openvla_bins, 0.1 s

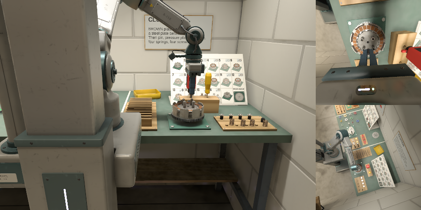R 144 -60 939, 0 95 31, -2 -31 95, 7. Base. Camera 1155, 1 -95 -31

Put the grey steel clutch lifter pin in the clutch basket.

128 136 131 128 128 128 0 128 128 128
